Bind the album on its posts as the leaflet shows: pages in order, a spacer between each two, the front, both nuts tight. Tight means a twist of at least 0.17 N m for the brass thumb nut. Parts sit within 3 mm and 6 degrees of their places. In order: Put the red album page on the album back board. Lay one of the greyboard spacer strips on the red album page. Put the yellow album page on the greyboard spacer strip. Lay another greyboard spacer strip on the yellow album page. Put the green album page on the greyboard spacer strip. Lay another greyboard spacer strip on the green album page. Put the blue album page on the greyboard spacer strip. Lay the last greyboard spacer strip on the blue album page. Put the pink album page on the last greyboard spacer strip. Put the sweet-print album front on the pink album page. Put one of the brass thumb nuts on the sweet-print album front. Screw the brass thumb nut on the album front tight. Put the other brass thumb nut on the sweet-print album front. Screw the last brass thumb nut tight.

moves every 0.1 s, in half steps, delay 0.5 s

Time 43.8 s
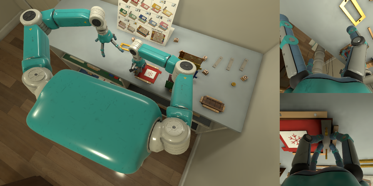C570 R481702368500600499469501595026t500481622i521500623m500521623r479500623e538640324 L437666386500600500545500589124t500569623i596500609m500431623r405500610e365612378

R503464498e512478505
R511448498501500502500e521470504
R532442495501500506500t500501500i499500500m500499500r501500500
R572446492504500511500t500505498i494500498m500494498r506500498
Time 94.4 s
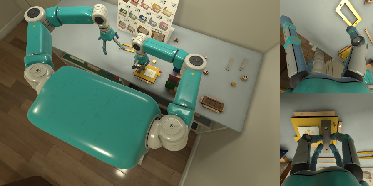C570 R486690366499600497470503595026t500481622i520500622m500521623r480500623e546632326 L440667390500600500547500588124t500569623i593500611m500431623r405500610e367613383

R492498502
R491500505
R491500505
R490500503502500499500
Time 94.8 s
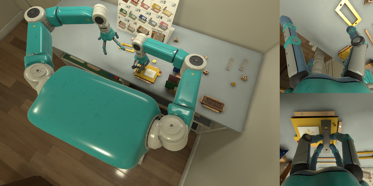C570 R486690366499600497470503595026t500481622i520500622m500521623r480500623e546632326 L440667390500600500547500588124t500569623i593500611m500431623r405500610e367613383

R489498504
R489498504
R490500503
R490500503
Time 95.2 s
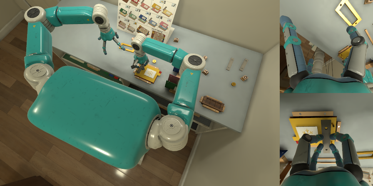C570 R485690367499600497470503595026t500481622i520500622m500521623r480500623e544632326 L440667390500600500547500588124t500569623i593500611m500431623r405500610e367613383

R490500503502500499500
R492500502
R494502501
R497502499
